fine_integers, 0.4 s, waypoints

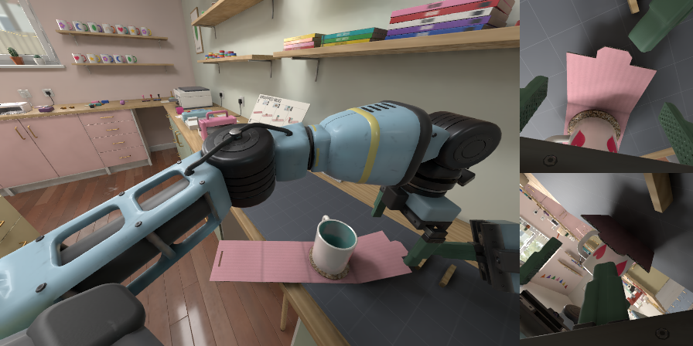R 579 -144 945, -10 93 -36, -49 -36 -79, 0. L 568 -76 963, 0 0 -100, -89 -46 0, 110. Base. Camera 214 45 1263, 74 43 -52, 50 -87 0
57938,-14357,94493,-19180,4386,4448,0,56753,-7573,96294,26859,-16293,46,11000,0,0,0

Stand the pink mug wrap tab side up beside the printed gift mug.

57942,-14346,94477,-19178,4388,4449,0,57014,-8437,90621,27078,-15883,119,11000,-7,2,1
